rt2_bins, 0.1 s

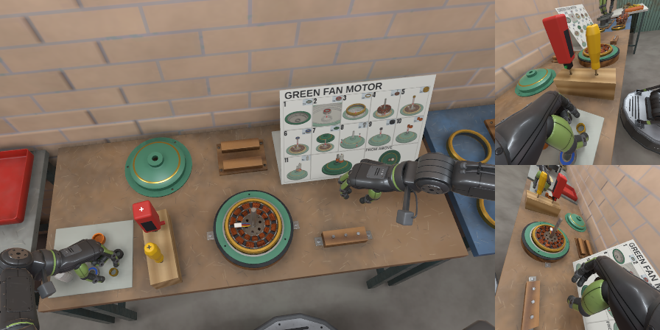R 446 -134 965, -1 -1 -100, 58 81 -1, 24, tips 15 27 125, 24 67 125, 6 66 126, -10 40 66, -21 39 59. L 376 509 827, -28 -29 -92, -69 73 -2, 19, tips 15 -23 124, 15 -71 125, 7 -44 74, -10 -40 66, -21 -39 59. Base. Camera 139 171 1799, 45 -6 -89, -13 -99 0

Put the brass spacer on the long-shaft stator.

0 128 128 128 128 128 128 189 128 128 128 128 128 128 128 128 128 128 128 128 128 128 128 129 128 124 128 128 128 203 128 128 128 128 128 128 128 128 128 128 128 128 128 128 128 128 128 128
